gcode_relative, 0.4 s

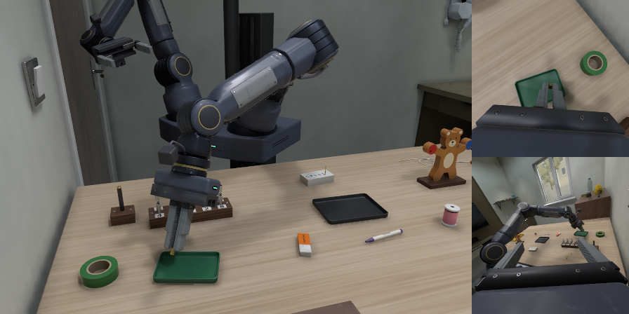R 353 -69 314, 18 98 -10, 96 -20 -22, 110. L 663 374 52, 47 9 -88, 18 -98 0, 8. Camera 1034 776 426, -75 -54 -37, -58 81 -2

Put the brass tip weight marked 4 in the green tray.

T2 G91 G1 X0.3 Y0.0 Z-5.9 A0.0 B-0.2 C0.0 S5.5
